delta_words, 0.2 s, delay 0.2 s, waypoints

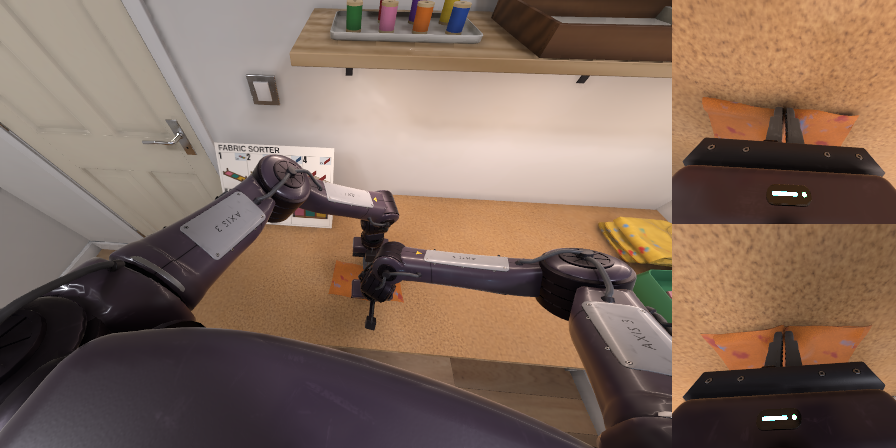R 100 714 239, 1 98 21, -100 -1 8, 4. L 108 716 341, -1 99 -17, 100 0 -7, 4. Base. Camera 730, 0 81 59, 100 0 0

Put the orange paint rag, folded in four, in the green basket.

R right 2 down 4 near 2 tipaway 0 open 3 L right 2 down 2 near 1 tipaway 0 close 4 B500500500
